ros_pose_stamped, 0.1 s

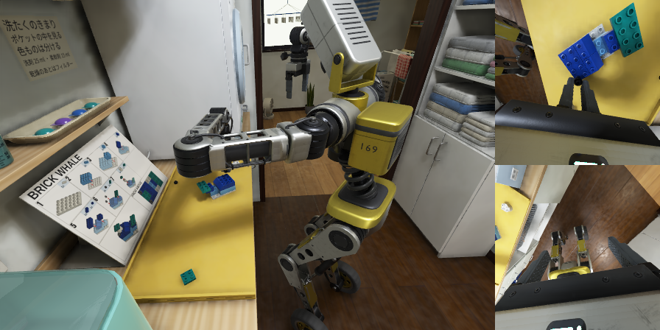R 311 -142 290, 0 0 -100, 0 -100 0, 110. L 373 248 84, -1 0 -100, 89 45 0, 15. Base. Camera -214 734 571, 59 -61 -53, -74 -67 -6
right_pose: {position: {x: 0.3106, y: -0.1418, z: 0.2900}, orientation: {x: -1.000, y: 0.000, z: 0.000, w: 0.001}}
right_gripper: {position: 0.1100}
left_pose: {position: {x: 0.3730, y: 0.2477, z: 0.0836}, orientation: {x: -0.523, y: -0.852, z: 0.001, w: 0.003}}
left_gripper: {position: 0.0147}
base: {forward: 0.0000, left: 0.0000, turn_left: 0.000}

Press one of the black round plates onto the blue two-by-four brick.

right_pose: {position: {x: 0.3106, y: -0.1419, z: 0.2902}, orientation: {x: -1.000, y: 0.000, z: 0.000, w: 0.000}}
left_pose: {position: {x: 0.3731, y: 0.2478, z: 0.0838}, orientation: {x: -0.523, y: -0.852, z: 0.002, w: 0.003}}
left_gripper: {position: 0.0000}
base: {forward: -0.0001, left: 0.0001, turn_left: 0.000}
